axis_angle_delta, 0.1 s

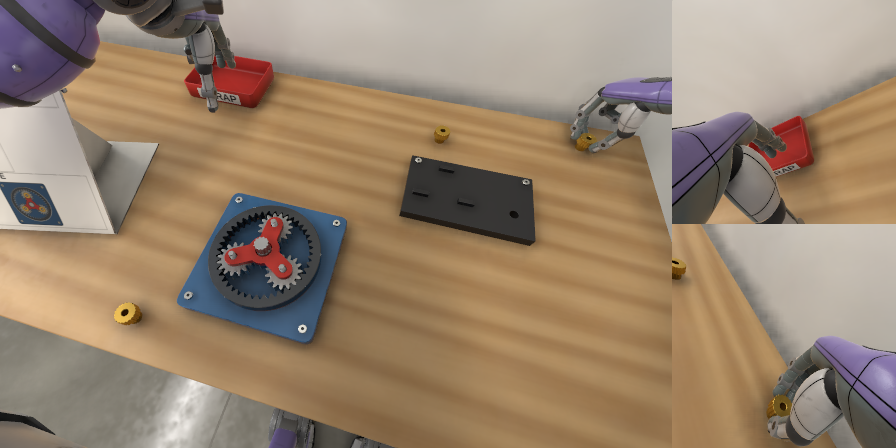R 673 -309 24, 0 0 -100, 82 57 0, 21, tips 15 29 124, 24 64 126, 6 64 125, -10 40 64. L 540 314 113, 0 0 -100, -97 -26 0, 93, tips 15 7 124, 24 -101 126, 6 -101 125, -10 -41 66. Base. Head 15 60. Camera 162 18 420, 49 13 -86, 26 -96 0

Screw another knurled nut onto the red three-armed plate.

right position: 0.0 0.0 1.6; gripper: 0.6; thumb: 0.1 0.6 -0.2; index: -0.1 -0.3 -0.1; middle: 0.0 -0.3 -0.1; ring: 0.0 0.0 -0.3
left position: -1.1 -0.7 -0.1; rotation: 0.00 0.00 -1.00 4.5; gripper: 7.3; thumb: 0.0 -1.2 0.0; index: 0.0 1.0 0.0; middle: 0.0 1.2 0.0; ring: 0.0 0.0 0.0
base: 0.0 0.0 0.0
